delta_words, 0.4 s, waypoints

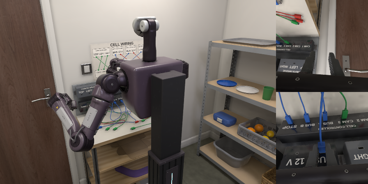R -256 577 1555, -24 86 45, -88 0 -47, 15. L -477 583 1192, -21 64 74, -96 0 -28, 31. Base. Camera 792, -1 36 93, 100 2 0

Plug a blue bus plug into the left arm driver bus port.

R left 6 down 1 away 11 tipaway 0 close 15 L away 1 tipaway 0 B500500500
